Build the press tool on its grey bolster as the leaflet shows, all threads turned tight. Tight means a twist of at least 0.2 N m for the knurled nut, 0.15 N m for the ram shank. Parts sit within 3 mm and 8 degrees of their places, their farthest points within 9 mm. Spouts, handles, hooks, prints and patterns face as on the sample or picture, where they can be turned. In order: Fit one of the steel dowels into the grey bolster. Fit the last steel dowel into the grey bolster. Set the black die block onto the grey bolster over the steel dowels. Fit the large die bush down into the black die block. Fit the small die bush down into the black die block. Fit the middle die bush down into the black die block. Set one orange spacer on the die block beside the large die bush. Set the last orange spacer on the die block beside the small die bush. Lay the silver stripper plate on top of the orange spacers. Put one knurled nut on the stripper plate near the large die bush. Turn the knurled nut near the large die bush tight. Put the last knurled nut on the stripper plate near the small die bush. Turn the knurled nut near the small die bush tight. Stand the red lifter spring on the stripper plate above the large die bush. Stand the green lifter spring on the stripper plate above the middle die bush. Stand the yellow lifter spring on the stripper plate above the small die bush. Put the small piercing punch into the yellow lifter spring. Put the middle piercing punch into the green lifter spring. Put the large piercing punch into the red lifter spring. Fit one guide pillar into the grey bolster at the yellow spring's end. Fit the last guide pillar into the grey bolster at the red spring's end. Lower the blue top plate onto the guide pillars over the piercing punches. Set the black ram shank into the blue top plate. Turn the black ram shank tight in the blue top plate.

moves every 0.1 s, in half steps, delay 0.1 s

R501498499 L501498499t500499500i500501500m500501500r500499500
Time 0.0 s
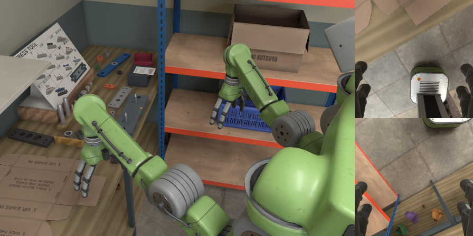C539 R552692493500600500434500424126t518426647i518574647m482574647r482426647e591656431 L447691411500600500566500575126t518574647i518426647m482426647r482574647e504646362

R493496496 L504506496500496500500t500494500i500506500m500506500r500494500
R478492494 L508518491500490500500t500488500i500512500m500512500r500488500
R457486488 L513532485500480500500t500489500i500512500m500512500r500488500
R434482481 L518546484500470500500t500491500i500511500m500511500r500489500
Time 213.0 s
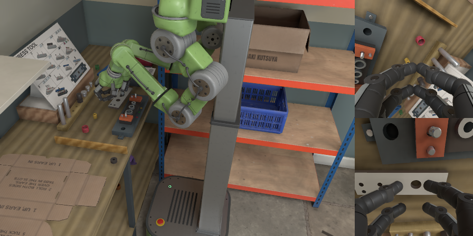C539 R429735596476597505477500403026t518479646i518521646m482521646r482479646e517686581 L426696527459588524410466472000t518510646i518497646m482494646r482507646e511676477

R483534515t500503499i500495499m500497499r500503499
R499522503t500512496i500484494m500486494r500514494
Rt500496503i500509504m500510504r500490504
hold
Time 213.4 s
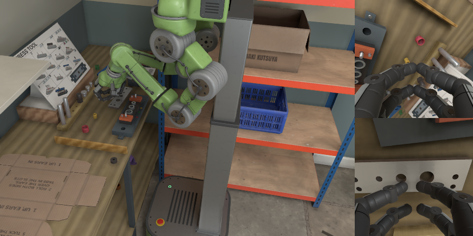C539 R424741599476597506475500403004t518488644i518508642m482508642r482492642e515687582 L426696527459588524410466472000t518510646i518497646m482494646r482507646e511676477

hold
hold
hold
hold
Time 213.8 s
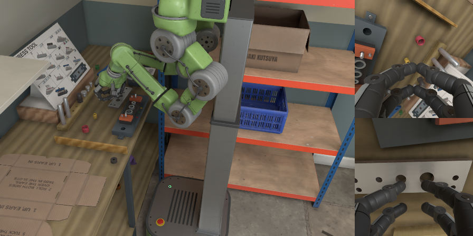C539 R425741599476597506475500403021t518481647i518519647m482519647r482481647e515687582 L426696527459588524410466472000t518510646i518497646m482494646r482507646e511676477

hold
R502508499
R501518502
R501520502
R498516501
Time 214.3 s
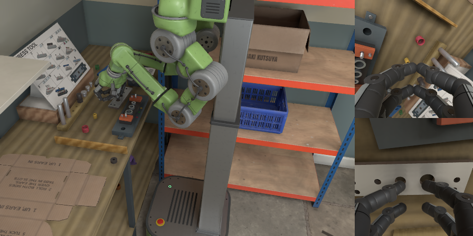C539 R424743599476597506475500403022t518481647i518519647m482519647r482481647e515688582 L426696527459588524410466472000t518510646i518497646m482494646r482507646e511676477

R493510504
R485504505
R479500508t500499500
R478498509
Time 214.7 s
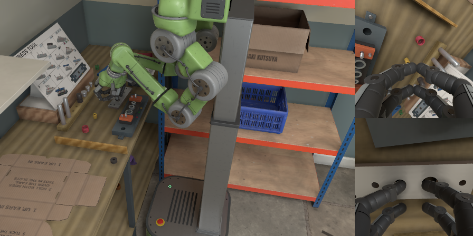C539 R423745600476597506475500403021t519482647i518519647m482519647r482481647e513688582 L426696527459588524410466472000t518510646i518497646m482494646r482507646e511676477

R483498506t500498500
hold
hold
hold
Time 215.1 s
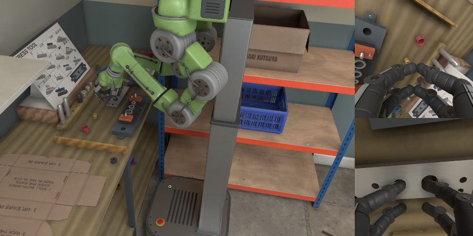C539 R420745601476597506475500403022t519481647i518519647m482519647r482481647e510688582 L426696527459588524410466472000t518510646i518497646m482494646r482507646e511676477

R503490501
R503482501
R502478499
R502480499
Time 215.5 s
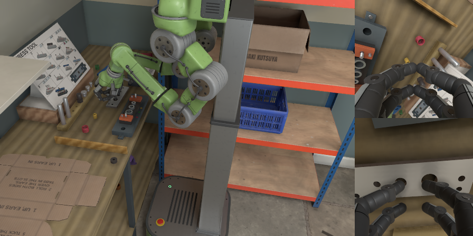C539 R420744601476597506475500403023t519480647i518519647m482519647r482481647e510688582 L426696527459588524410466472000t518510646i518497646m482494646r482507646e511676477

R502488499
hold
R502498499
hold
R502498499500502500500t500498500i500503500m500503500r500497500
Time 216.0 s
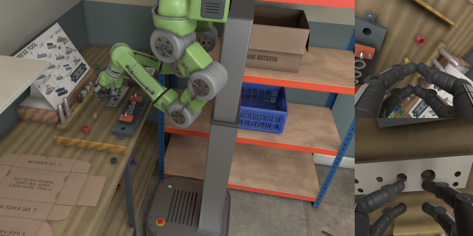C539 R420741601476597506475500403023t519480647i518519647m482519647r482481647e510687583 L426696527459588524410466472000t518510646i518497646m482494646r482507646e511676477

R503498501497510499500t500492500i500509500m500509500r500491500
R504498500495520498500t500487500i500514500m500514500r500486500
R505496502489536496500t500484500i500517500m500517500r500483500
R508496503487548495500t500485500i500516500m500515500r500485500
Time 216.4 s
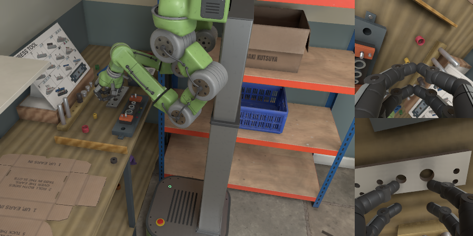C539 R421741601478597506460497408048t519468647i518532647m482532647r482468647e509687583 L426696527459588524410466472000t518510646i518497646m482494646r482507646e511676477

R508494503486558494500m500510500
R508494503487562491500
R508494503487564491500
R508494503488566493500
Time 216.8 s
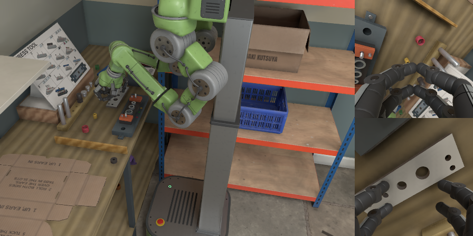C539 R422740602486599504424492435068t519458647i518542647m482541647r482459647e506684584 L426696527459588524410466472000t518510646i518497646m482494646r482507646e511676477

R508494503489566492500r500499500
R507494501491566491500
R508494503491564491500
R508494503494564492500e487494504 Le500498500
